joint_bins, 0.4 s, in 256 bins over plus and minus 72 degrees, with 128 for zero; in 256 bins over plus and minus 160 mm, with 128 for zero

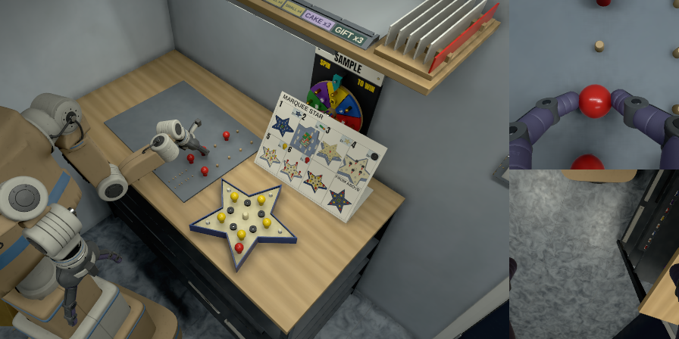R joints 128 -8 -99 79 -84 40 85, 347 -21 363, 0 0 -100, 0 100 0, 126, tips 0 -74 146, 0 74 147. L joints 7 0 58 106 48 -71 55, 188 664 44, 14 53 -84, 96 -27 0, 24, tips 0 21 146, 0 -19 146. Torso joints 626. Base. Camera 777 -189 1158, -25 58 -77, 91 41 1

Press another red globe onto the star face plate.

128 128 128 128 128 128 128 255 128 128 128 128 128 128 108 159 87 133 164 101 138 16 128 123 126 128 135 126 128 128 128 128
